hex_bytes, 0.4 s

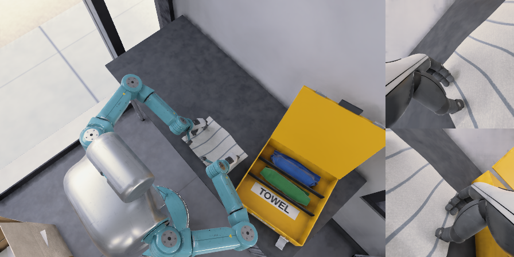R 122 1320 357, 0 100 0, 77 0 64, 42, tips 15 18 125, 21 75 125, 4 75 125. L -23 1320 541, 0 100 1, -81 0 -59, 42, tips 15 -18 124, 21 -75 125, 4 -75 125. Base. Camera 1339, -4 92 39, 100 4 0

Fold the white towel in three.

80080083380080080090E800800800800800800800800800801801836800800800907800800800800800800800800800800800800
